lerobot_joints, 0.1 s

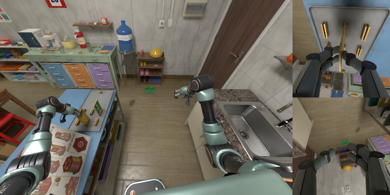R joints 20 20 117 20 -106 -66, 563 -305 319, 50 0 -87, 23 97 13, 26, tips 0 -22 146, 12 21 146, -12 21 147. L joints 33 27 61 36 -80 -114, 636 431 158, 32 -15 -93, 20 98 -9, 0, tips 0 7 144, 12 -8 146, -12 -8 146. Torso joints 842. Base. Camera 134 -11 803, 68 -10 -73, -15 -99 0
{"right_j1.pos": 20.4, "right_j2.pos": 19.5, "right_j3.pos": 116.7, "right_j4.pos": 20.2, "right_j5.pos": -105.6, "right_j6.pos": -65.8, "right_grip.pos": 21, "right_thumb_x.pos": 0.0, "right_thumb_y.pos": -22.2, "right_thumb_z.pos": 145.7, "right_index_x.pos": 11.5, "right_index_y.pos": 21.3, "right_index_z.pos": 146.4, "right_middle_x.pos": -11.5, "right_middle_y.pos": 21.1, "right_middle_z.pos": 146.6, "left_j1.pos": 33.1, "left_j2.pos": 27.2, "left_j3.pos": 61.1, "left_j4.pos": 35.5, "left_j5.pos": -80.3, "left_j6.pos": -114.1, "left_grip.pos": 0, "left_thumb_x.pos": 0.0, "left_thumb_y.pos": 6.8, "left_thumb_z.pos": 144.4, "left_index_x.pos": 11.5, "left_index_y.pos": -7.8, "left_index_z.pos": 145.9, "left_middle_x.pos": -11.5, "left_middle_y.pos": -7.8, "left_middle_z.pos": 145.9, "t1.pos": 841.7, "forward.pos": 0.0, "left.pos": 0.0, "turn_left.pos": 0.0}

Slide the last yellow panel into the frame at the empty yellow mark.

{"right_j1.pos": 20.4, "right_j2.pos": 19.6, "right_j3.pos": 116.8, "right_j4.pos": 20.3, "right_j5.pos": -105.6, "right_j6.pos": -65.8, "right_grip.pos": 21, "right_thumb_x.pos": 0.0, "right_thumb_y.pos": -22.3, "right_thumb_z.pos": 145.7, "right_index_x.pos": 11.5, "right_index_y.pos": 21.4, "right_index_z.pos": 146.3, "right_middle_x.pos": -11.5, "right_middle_y.pos": 21.2, "right_middle_z.pos": 146.6, "left_j1.pos": 33.8, "left_j2.pos": 28.9, "left_j3.pos": 67.4, "left_j4.pos": 36.4, "left_j5.pos": -86.2, "left_j6.pos": -110.1, "left_grip.pos": 0, "left_thumb_x.pos": 0.0, "left_thumb_y.pos": -22.1, "left_thumb_z.pos": 125.3, "left_index_x.pos": 11.5, "left_index_y.pos": 14.2, "left_index_z.pos": 133.9, "left_middle_x.pos": -11.5, "left_middle_y.pos": 15.6, "left_middle_z.pos": 133.1, "t1.pos": 841.8, "forward.pos": -0.1, "left.pos": 0.0, "turn_left.pos": 0.0}
